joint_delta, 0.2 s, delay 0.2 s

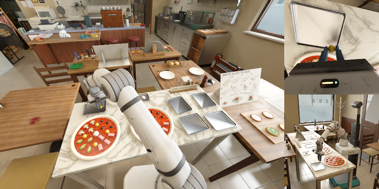R joints -38 49 73 -1 58 16, 581 407 918, 1 0 -100, 39 -92 1, 25. Torso joints 497. Base. Camera 7 143 1535, 74 -7 -67, -9 -100 0

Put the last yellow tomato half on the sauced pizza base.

R556382696500423446499 B500500500
